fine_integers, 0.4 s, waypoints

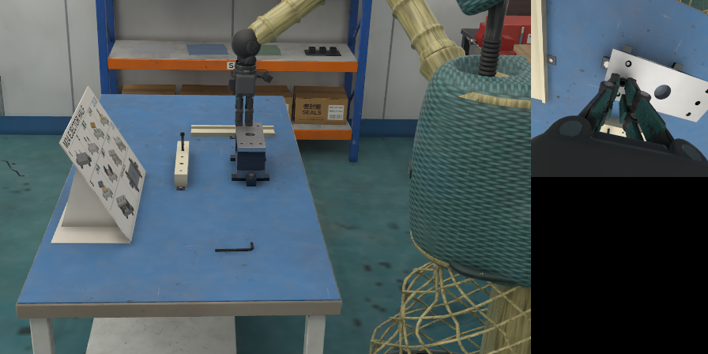R 690 -306 135, 1 0 -100, -24 97 0, 12. Base. Camera 320 1801 922, 13 -90 -42, -99 -16 3
68997,-30602,13459,-3798,31121,44,1182,0,0,0

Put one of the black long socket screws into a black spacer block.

68563,-31913,13406,10715,29518,-78,7,0,6,-9
